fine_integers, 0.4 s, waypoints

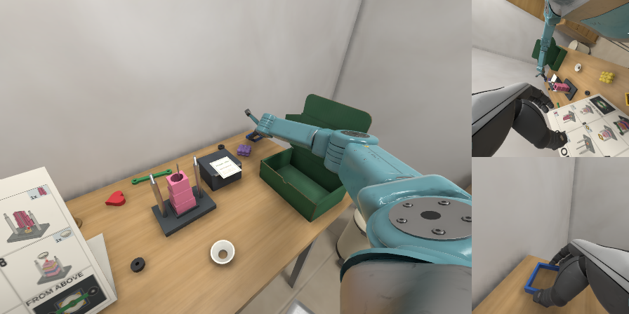R 634 -665 39, 66 -3 -75, -5 -100 -1, 37, tips 15 11 124, 14 82 125, 6 44 65. L 451 152 354, 46 -3 -89, 7 100 0, 54, tips 15 -12 124, 21 -81 125, 4 -82 125. Base. Head -45 37. Camera 162 -62 479, 57 -57 -60, -71 -71 0
63404,-66477,3893,29296,-773,11064,3692,1476,1091,12442,1440,8183,12502,639,4385,6465,45082,15164,35360,954,26621,-166,5362,1525,-1243,12433,2094,-8055,12514,374,-8154,12497,0,0,0,-7856,6386

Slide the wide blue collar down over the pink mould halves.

65526,-61528,11893,31202,1969,10143,2260,1782,4927,11511,1899,4500,11517,639,4486,6278,45106,15204,35309,817,26545,-213,5364,1531,-1253,12435,2088,-8037,12517,379,-8134,12493,-2,-32,1,-7842,6389
